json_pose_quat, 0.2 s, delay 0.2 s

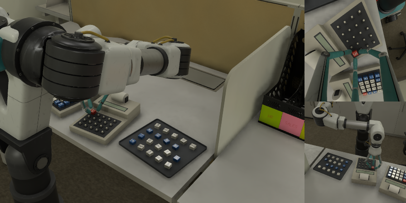R 409 185 56, -3 1 -100, -59 81 2, 27, tips 0 -20 199, 18 10 200, -17 10 199. Camera -344 -670 821, 67 50 -55, 61 -79 1
{"arm": {"position": [0.409, 0.185, 0.056], "rotation": [0.011, 0.309, -0.951, -0.008], "gripper": 0.027, "thumb": [0.000, -0.020, 0.199], "index": [0.018, 0.010, 0.200], "middle": [-0.017, 0.010, 0.199]}}

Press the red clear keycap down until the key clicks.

{"arm": {"position": [0.409, 0.186, 0.062], "rotation": [0.002, 0.309, -0.951, 0.000], "gripper": 0.015, "thumb": [0.000, -0.014, 0.199], "index": [0.010, 0.006, 0.200], "middle": [-0.011, 0.007, 0.199]}}
